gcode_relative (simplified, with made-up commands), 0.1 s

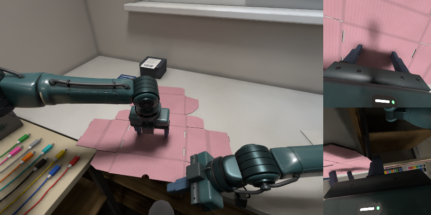R 285 -29 8, 9 71 -70, -99 13 1, 0. L 467 30 17, 26 -3 -97, -13 -99 0, 83. Base. Head 0 40. Camera 112 0 424, 77 0 -64, 0 -100 0

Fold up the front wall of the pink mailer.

T1 G91 G1 X2.3 Y0.7 Z-0.5 A0.0 B0.0 C0.0 S0.3
T2 G91 G1 X0.0 Y0.0 Z0.0 A0.0 B0.0 C0.0 S83.0
